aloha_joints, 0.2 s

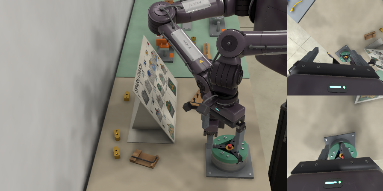R joints 87 28 -113 114 -69 -13 43, 357 -89 126, 1 -1 -100, -76 -65 0, 40. L joints 124 19 -116 92 -75 31 159, 506 81 368, 0 0 -100, 0 -100 0, 110. Torso joints 890. Base. Camera 1168 626 1161, -47 -64 -61, -78 63 -5
[2.160, 0.333, -2.024, 1.601, -1.315, 0.543, 2.781, 1.00, 1.514, 0.497, -1.976, 1.990, -1.200, -0.230, 0.751, 0.37, 0.890, 0.000, 0.000, 0.000]

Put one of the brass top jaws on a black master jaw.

[2.160, 0.332, -2.024, 1.600, -1.315, 0.543, 2.781, 1.00, 1.523, 0.554, -1.983, 1.935, -1.203, -0.225, 0.738, 0.37, 0.890, 0.000, 0.000, 0.000]
